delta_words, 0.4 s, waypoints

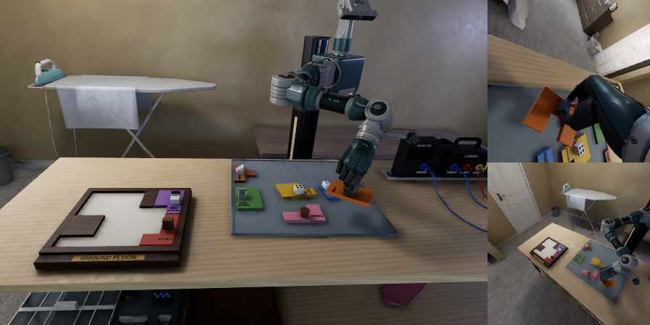R 314 420 684, -15 99 9, -51 0 -86, 11, tips 15 28 124, 15 63 125, 7 45 63, -10 43 56, -22 41 51. Base. Camera 531, 2 45 89, 100 -4 0

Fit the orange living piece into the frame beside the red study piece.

R right 4 up 4 near 4 tipnear 1 ccw 18 tipright 1 close 11t502517495i503484495m500500500r500500500l501499500 B500500500
